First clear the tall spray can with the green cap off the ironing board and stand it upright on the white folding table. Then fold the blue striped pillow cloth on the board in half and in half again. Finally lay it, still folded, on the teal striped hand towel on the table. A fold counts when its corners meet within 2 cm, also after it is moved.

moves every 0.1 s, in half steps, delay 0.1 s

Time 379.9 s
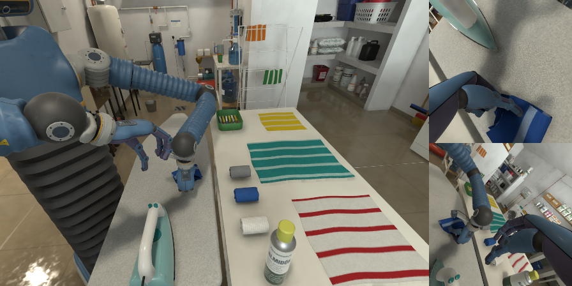C534 R450586353517597517569476568037t515516644i523567642m506568642r490568638e324529262 L457658404489579561493438578005t533485644i517466639m507463565r491464558e478602511

Lt504506499
Lt504506499
Lt504505499
Lt504504499
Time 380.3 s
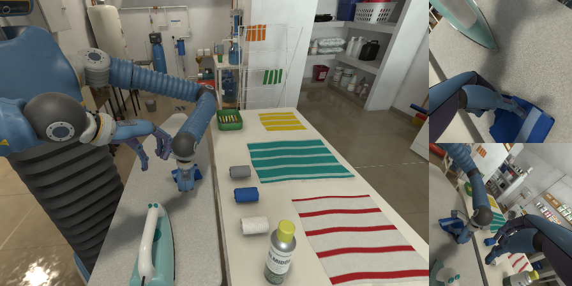C534 R450586353517597517569476568037t515516644i523567642m506568642r490568638e324529262 L457658404489579561493438578013t540493643i517467638m507463565r491464558e478602511

hold
hold
hold
L494496500500516500500
L492498500500532500500
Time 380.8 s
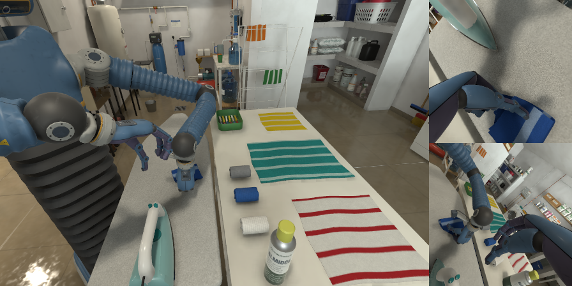C534 R450586353517597517569476568037t515516644i523567642m506568642r490568638e324529262 L457658404492579561496438579015t542495642i517467638m507463565r491464558e478602511

L490498500500538498500
L490496500500538498500
L490496500500538500500
L490498500500538500500
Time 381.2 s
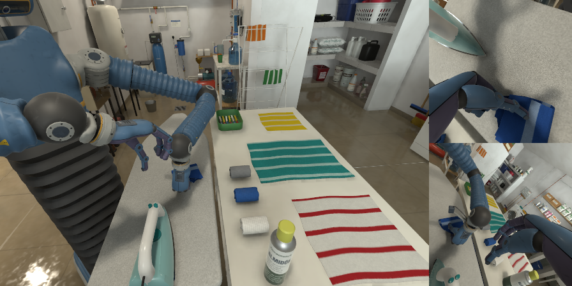C534 R450586353517597517569476568037t515516644i523567642m506568642r490568638e324529262 L457658404510579561518438577015t542495642i517467638m507463565r491464558e478602509

L489498501500538500500
L489496501500538500500e505492487
L491496502502538500500
L491496502502534500500
